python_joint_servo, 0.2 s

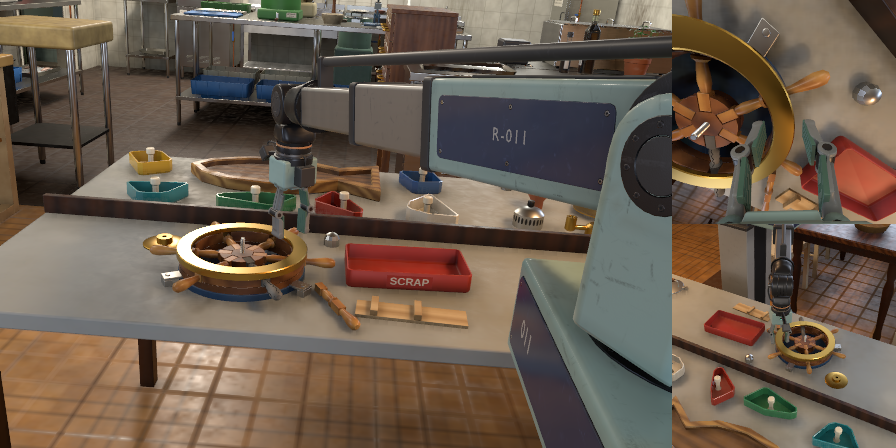R joints 62 81 169 176 0 -81 -14, 426 -701 68, 0 0 -100, -74 -67 0, 43. Torso joints 666. Base. Camera 288 393 500, 5 -93 -36, -100 -7 7
arm.servo_j([1.078, 1.421, 0.169, 0.176, -0.002, -1.422, -0.242])
arm.gripper.move(0.043)
torso.move(0.666)
base.move(0.000, 0.000, 0.000)

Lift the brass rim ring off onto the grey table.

arm.servo_j([1.078, 1.413, 0.170, 0.177, -0.007, -1.417, -0.241])
